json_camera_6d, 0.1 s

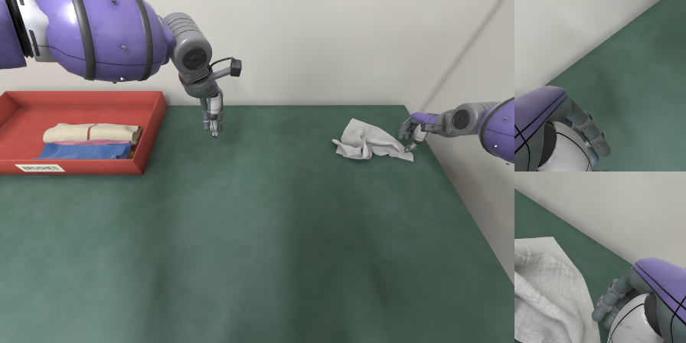R 457 -91 689, 0 55 84, 9 -83 55, 34, tips 15 22 125, 21 71 126, 4 71 126, -13 71 122. L -103 -106 565, 0 83 56, 0 56 -83, 16, tips 15 -32 125, 21 -62 125, 4 -62 126, -13 -63 122. Base. Head 0 54. Camera 550, 0 -59 -81
{"right": {"position": [0.457, -0.091, 0.689], "rotation": [-0.996, -0.077, 0.050, 0.092, -0.832, 0.548], "gripper": 0.034, "thumb": [0.015, 0.022, 0.125], "index": [0.021, 0.071, 0.126], "middle": [0.004, 0.071, 0.126], "ring": [-0.013, 0.071, 0.122]}, "left": {"position": [-0.103, -0.106, 0.565], "rotation": [1.000, -0.004, 0.000, 0.003, 0.561, -0.828], "gripper": 0.016, "thumb": [0.015, -0.032, 0.125], "index": [0.021, -0.062, 0.125], "middle": [0.004, -0.062, 0.126], "ring": [-0.013, -0.063, 0.122]}, "base": [0.000, 0.000, 0.000], "head": [0.001, 0.944]}

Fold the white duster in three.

{"right": {"position": [0.459, -0.082, 0.704], "rotation": [-0.996, -0.076, 0.051, 0.092, -0.833, 0.546], "gripper": 0.034, "thumb": [0.015, 0.022, 0.125], "index": [0.021, 0.071, 0.126], "middle": [0.004, 0.071, 0.126], "ring": [-0.013, 0.071, 0.122]}, "left": {"position": [-0.103, -0.106, 0.565], "rotation": [1.000, -0.004, 0.000, 0.003, 0.560, -0.828], "gripper": 0.016, "thumb": [0.015, -0.032, 0.125], "index": [0.021, -0.063, 0.125], "middle": [0.004, -0.062, 0.126], "ring": [-0.013, -0.063, 0.122]}, "base": [0.000, 0.000, 0.000], "head": [-0.001, 0.944]}
